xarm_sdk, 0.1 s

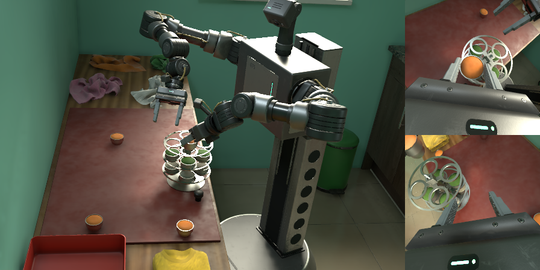R 493 -53 196, 44 55 -71, 78 -62 0, 73. L 498 158 237, 26 -66 -71, -93 -36 -1, 51. Base. Camera 1169 1423 1083, -43 -75 -50, -89 45 8
right.set_servo_cartesian([492.6, -53.0, 195.6, -179.9, -45.0, 51.4])
right.set_gripper_position(561)
left.set_servo_cartesian([498.2, 158.3, 237.5, -179.6, -44.9, -69.3])
left.set_gripper_position(394)
base.move(0.0, 0.0, 0.0)

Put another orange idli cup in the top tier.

right.set_servo_cartesian([523.1, -100.9, 166.5, -179.9, -45.0, 42.9])
left.set_servo_cartesian([486.8, 137.8, 237.3, -180.2, -45.1, -72.8])
left.set_gripper_position(335)
